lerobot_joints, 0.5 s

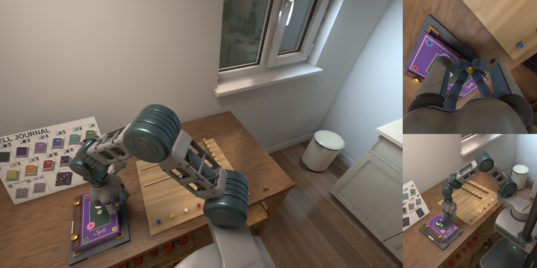R joints 4 -61 33 98 0 49 -123, 447 337 104, 0 0 -100, -100 0 0, 17, tips 0 -17 157, 19 0 158, 0 19 157, -18 0 157. Torso joints 577. Base. Camera 18 136 794, 69 -24 -69, -33 -94 0
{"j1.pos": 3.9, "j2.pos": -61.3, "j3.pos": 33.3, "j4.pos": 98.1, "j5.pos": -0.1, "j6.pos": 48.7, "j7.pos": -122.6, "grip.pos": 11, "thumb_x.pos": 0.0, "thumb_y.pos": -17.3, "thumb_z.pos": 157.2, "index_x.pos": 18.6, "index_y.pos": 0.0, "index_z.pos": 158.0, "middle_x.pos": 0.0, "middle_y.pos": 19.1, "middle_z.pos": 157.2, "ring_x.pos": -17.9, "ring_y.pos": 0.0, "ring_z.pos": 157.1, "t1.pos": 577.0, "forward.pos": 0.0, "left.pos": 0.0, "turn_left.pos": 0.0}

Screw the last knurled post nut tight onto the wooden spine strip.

{"j1.pos": -10.9, "j2.pos": -51.1, "j3.pos": 48.8, "j4.pos": 70.6, "j5.pos": -0.1, "j6.pos": 60.3, "j7.pos": -148.8, "grip.pos": 2, "thumb_x.pos": 0.0, "thumb_y.pos": -13.0, "thumb_z.pos": 155.2, "index_x.pos": 10.4, "index_y.pos": 0.0, "index_z.pos": 154.3, "middle_x.pos": 0.0, "middle_y.pos": 12.4, "middle_z.pos": 154.3, "ring_x.pos": -11.0, "ring_y.pos": 0.0, "ring_z.pos": 153.7, "t1.pos": 577.2, "forward.pos": 0.0, "left.pos": 0.0, "turn_left.pos": 0.0}
